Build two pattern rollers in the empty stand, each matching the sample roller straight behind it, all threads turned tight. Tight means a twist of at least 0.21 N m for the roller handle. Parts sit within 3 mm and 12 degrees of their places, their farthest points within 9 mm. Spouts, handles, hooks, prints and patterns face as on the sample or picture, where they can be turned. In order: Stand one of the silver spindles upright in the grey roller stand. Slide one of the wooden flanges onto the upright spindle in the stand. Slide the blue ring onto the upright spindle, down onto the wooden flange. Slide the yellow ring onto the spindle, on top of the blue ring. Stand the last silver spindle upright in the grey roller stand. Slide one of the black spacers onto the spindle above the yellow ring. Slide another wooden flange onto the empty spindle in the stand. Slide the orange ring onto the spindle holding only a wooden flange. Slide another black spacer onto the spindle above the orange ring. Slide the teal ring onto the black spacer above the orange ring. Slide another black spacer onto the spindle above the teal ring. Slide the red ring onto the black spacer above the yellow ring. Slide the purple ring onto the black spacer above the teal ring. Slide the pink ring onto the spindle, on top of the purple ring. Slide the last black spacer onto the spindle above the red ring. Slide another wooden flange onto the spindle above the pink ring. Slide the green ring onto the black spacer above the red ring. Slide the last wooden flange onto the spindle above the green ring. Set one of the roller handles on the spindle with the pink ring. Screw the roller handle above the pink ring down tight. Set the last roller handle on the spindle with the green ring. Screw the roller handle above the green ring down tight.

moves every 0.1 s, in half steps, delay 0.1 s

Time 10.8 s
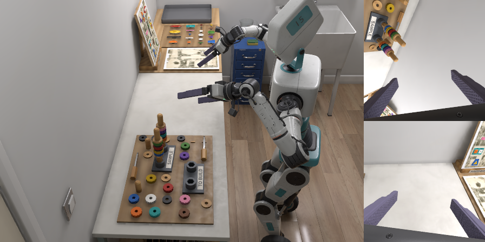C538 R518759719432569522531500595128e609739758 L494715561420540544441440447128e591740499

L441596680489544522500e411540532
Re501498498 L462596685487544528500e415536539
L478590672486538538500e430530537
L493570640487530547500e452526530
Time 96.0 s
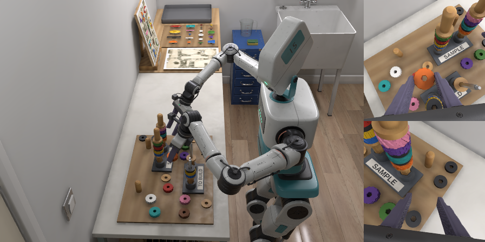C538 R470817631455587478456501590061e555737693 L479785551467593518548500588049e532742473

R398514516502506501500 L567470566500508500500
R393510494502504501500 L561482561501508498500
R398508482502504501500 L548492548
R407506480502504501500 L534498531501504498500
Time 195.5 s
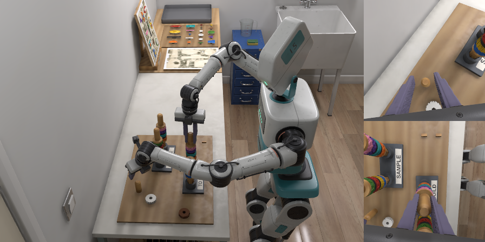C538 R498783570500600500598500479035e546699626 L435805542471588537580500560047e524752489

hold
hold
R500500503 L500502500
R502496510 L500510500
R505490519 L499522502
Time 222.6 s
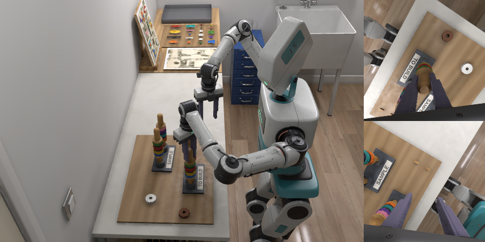C538 R520777604500600500595500530059e562691664 L496782543500600500419500441027e530735478

hold
hold
hold
L500500500500492500500
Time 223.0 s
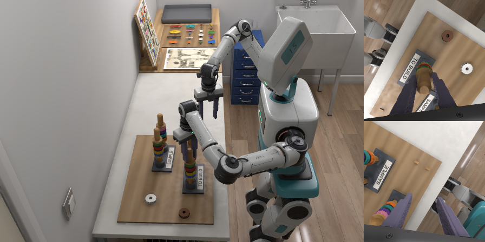C538 R520777604500600500595500530059e562691664 L496783543500600500419500441037e530735478

L500500500500454500500
L500500500500412500500e504484498
L500500500500394500500
L500500500500390500500
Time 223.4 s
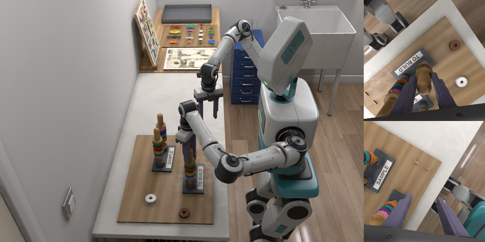C538 R520777604500600500595500530059e562691664 L496783543500600500452500412037e530734478

L500500500500390500500
L500500500500390500500
L500500500500390500500
L500500500500392500500
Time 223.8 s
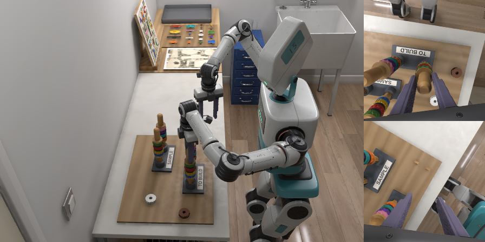C538 R520777604500600500595500530059e562691664 L496783543500600500533500405037e531732478

L500500500500392500500e505484497
L500500500502390501500
L500500500502390501500
L500500500500390500500
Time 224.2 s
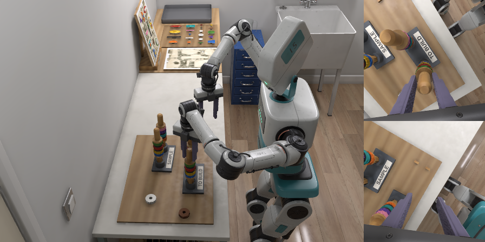C538 R520777604500600500595500530059e562691664 L496782543500600500592500460037e532729478

L500500500500390500500
L500500500500390500500e506484499
L500500500500390500500
L500498500502392501500
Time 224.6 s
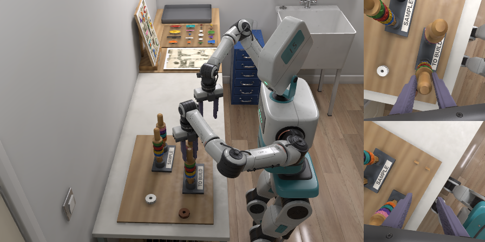C538 R520777604500600500595500530059e562691664 L496783542500600499591500541037e532727478

L500500500502392501500
L500500500500390500500
L500500500500390500500e506482502
L500500500500390500500
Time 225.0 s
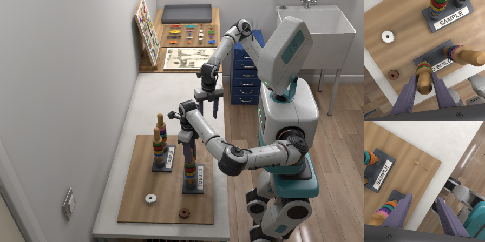C538 R520777604500600500595500530059e562691664 L496783543500600500532500595037e533725478

L500500500500390500500
L500500500500390500500
L500500500500392500500e509480502
L500500500500392500500
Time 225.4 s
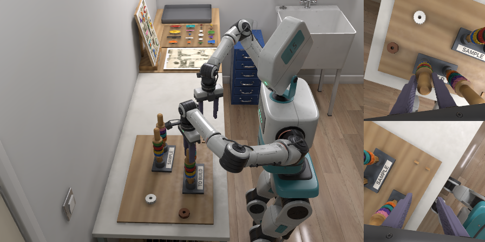C538 R520777604500600500595500530059e562691664 L496783542500600500443500582037e535720478

L500498500500390500500
L500500500500390500500
L499500502500390500500
L500500500500398500463
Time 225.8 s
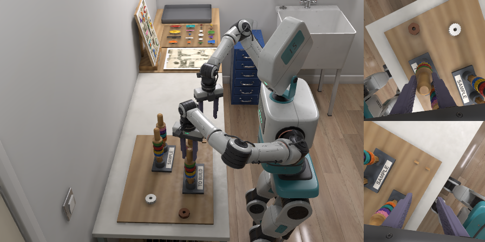C538 R520777604500600500595500530059e562691664 L496783543500600500403500524037e536717479

L500500500500430500500
L500500500500468500500e504488501
L500500500500496500500
L500500500500510500500
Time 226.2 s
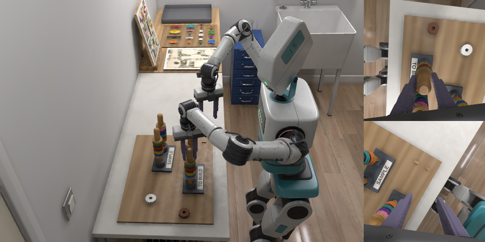C538 R520777604500600500595500530059e562691664 L496782543500600500402500481027e537714480

L500500500500526500500
L500500500500542500500
L500500500500568500500
L500500500500592500500
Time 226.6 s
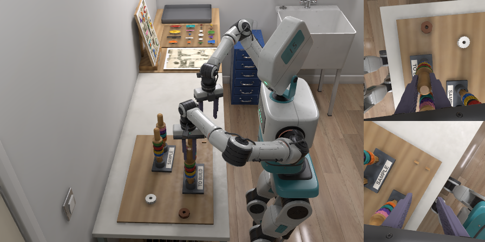C538 R520777604500600500595500530059e562691664 L496782543500600500400500506027e537715479

L500500500500604500500
L500500500500606500500
L500500500500606500500
L500500500500606500500e497510497
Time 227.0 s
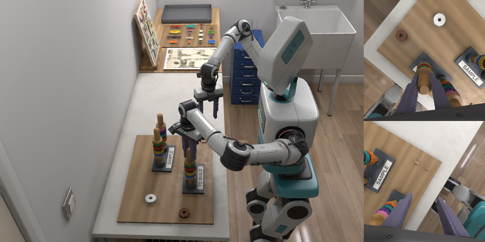C538 R520777604500600500595500530059e562691664 L496782543500600500433500574027e535719478

L500500500500608500500
L500500500500608500500
L498500499500606500500
L498500499500606500500
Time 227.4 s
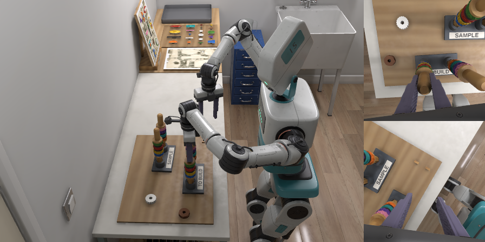C538 R520777604500600500595500530059e562691664 L496783543500600500508500600027e534722478

L500500500499606502500
L500500500499606502500e497508500
L498500499500606500500
L498500499500606500500
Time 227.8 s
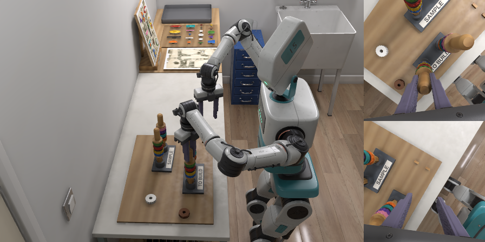C538 R520777604500600500595500530059e562691664 L496783543500600500577500564027e533726478

L500500500499608502500
L500500500499608502500
L500500500500606500500e498508499
L498500499500606500500
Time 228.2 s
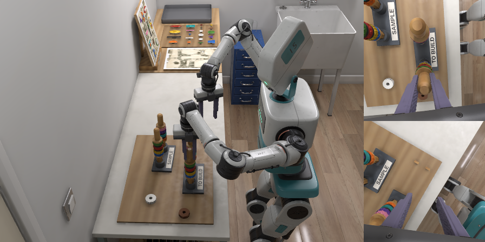C538 R520777604500600500595500530059e562691664 L496783543500600500598500479027e532729478

L500500500499606502500
L500500500499606502500
L498500499500608500500
L498500499500608500500e497504503
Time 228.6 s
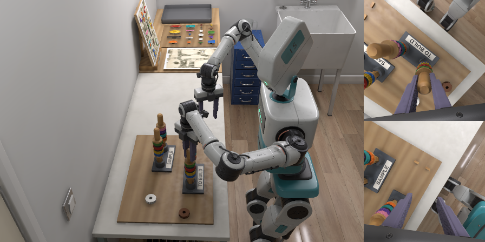C538 R520777604500600500595500530059e562691664 L496783543501600500552500415027e531732478

L500500500499606502500
L500500500499606502500
L500500500500606500500
L500500500500606500500
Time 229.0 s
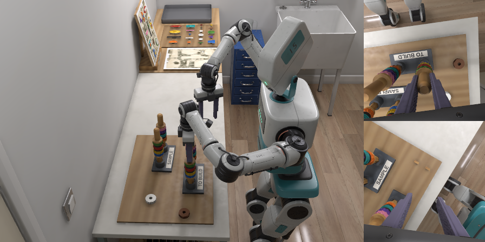C538 R520777604500600500595500530059e562691664 L496783543500600500475500403027e530734478

L500500500500608500500
L500500500500600500500
L500500500500562500500
L500500500500522500500
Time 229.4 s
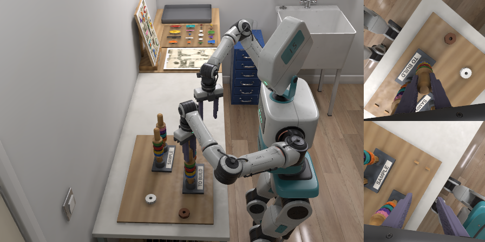C538 R520777604500600500595500530059e562691664 L496783543500600500420500439027e530736479

hold
hold
L500500500500500500510
hold
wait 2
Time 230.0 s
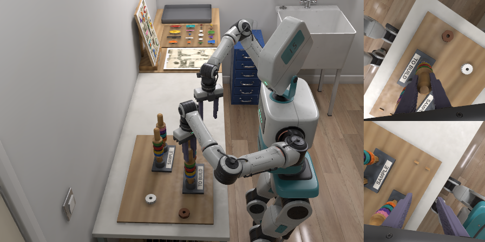C538 R520777604500600500595500530059e562691664 L496783543500600500419500441027e530736479

hold
hold
L500500500500476500500e504492495
L500500500500432500500
L500500500500400500500
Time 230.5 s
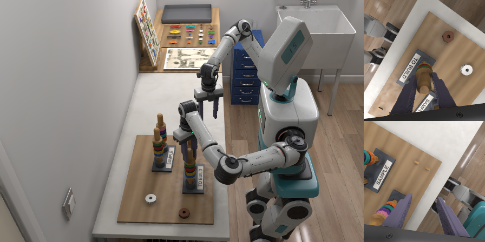C538 R520777604500600500595500530059e562691664 L496783543500600500429500430037e530735478

L500500500500392500500
L500500500500390500500
L500500500500390500500e504486498
L500500500500390500500
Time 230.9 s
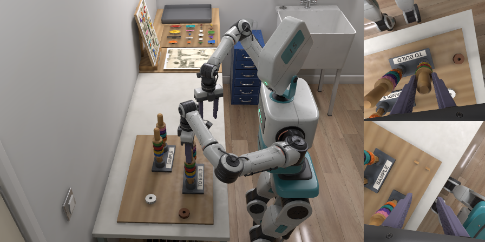C538 R520777604500600500595500530059e562691664 L496783543500600500492500400037e530734478

L500500500500390500500
L500500500500390500500
L500500500502392501500e505486497
L500500500502392501500
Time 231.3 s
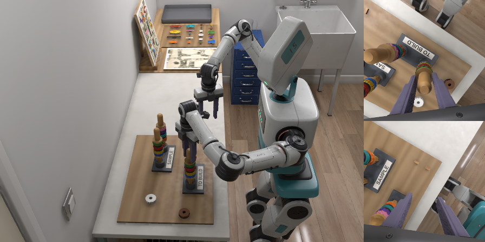C538 R520777604500600500595500530059e562691664 L496783542500600499568499427037e531731478

L500500500500390500500
L500500500500390500500
L500500500500390500500
L500498500500390500500e507484498
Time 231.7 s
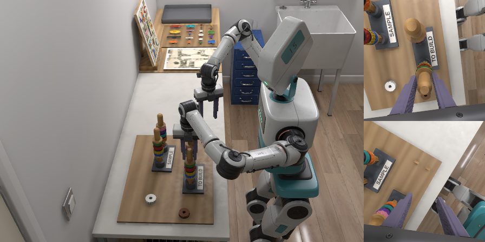C538 R520777604500600500595500530059e562691664 L496783543500600500600500500037e532729478

L500500500500392500500
L500500500502392501500
L500500500502390501500
L500500500500390500500e506480502
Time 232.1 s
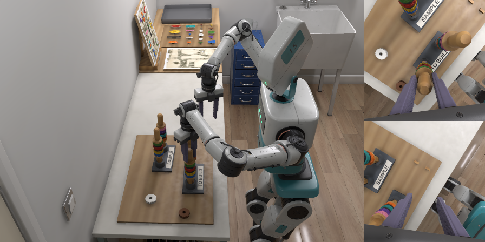C538 R520777604500600500595500530059e562691664 L496783543500600500568500574037e533726478

L500500500500390500500
L500500500500390500500
L500500500500392500500
L500500500500392500500
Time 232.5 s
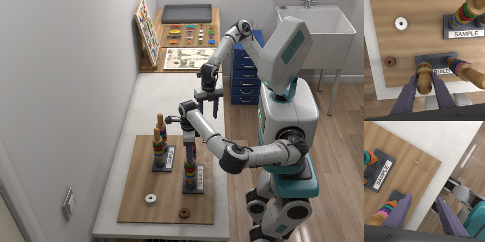C538 R520777604500600500595500530059e562691664 L496783543500600500491500600037e534722478

L500500500500390500500
L500500500500390500500e507478504
L500500500500390500500
L500498500500392500500
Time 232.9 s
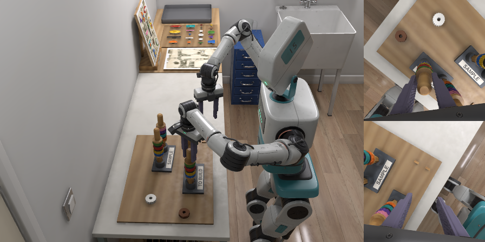C538 R520777604500600500595500530059e562691664 L496783543500600500421500561037e535719478

L500500500500392500500
L500500500500412500463
L500500500500450500500
hold
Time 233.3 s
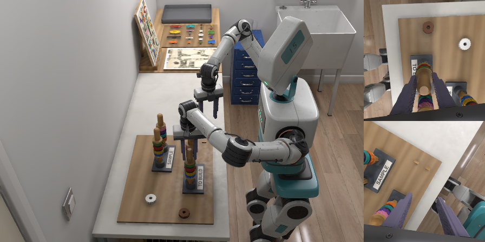C538 R520777604500600500595500530059e562691664 L496783543500600500401500489037e537715479

L500500500500504500500
L500500500500518500500
L500500500500532500500
L500500500500554500500
